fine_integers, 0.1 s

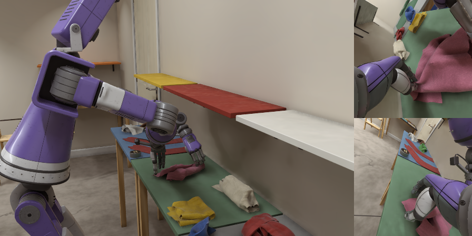R 395 160 38, -1 1 -100, 37 93 0, 55, tips 15 12 124, 21 82 125, 4 82 125, -12 82 122. L 592 153 40, 34 0 -94, 0 100 0, 0, tips 15 -41 122, 21 -55 125, 4 -55 124, -13 -51 121. Base. Camera 17 -1287 605, 31 93 -22, 95 -32 -2
39467,15976,3804,-5901,-30773,-66,5517,1478,1197,12410,2114,8185,12528,360,8244,12519,-1241,8245,12173,59230,15334,3998,39,27989,-24,0,1533,-4077,12248,2068,-5515,12484,392,-5500,12439,-1271,-5123,12145,0,0,0

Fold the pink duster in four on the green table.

39566,15963,2604,-5899,-30775,-78,5552,1458,1170,12410,2111,8203,12529,363,8262,12522,-1238,8262,12174,59235,15338,4005,39,27987,-26,33,1639,-4678,12052,2028,-5036,12327,404,-5393,12394,-1271,-5184,12144,-13,4,-1
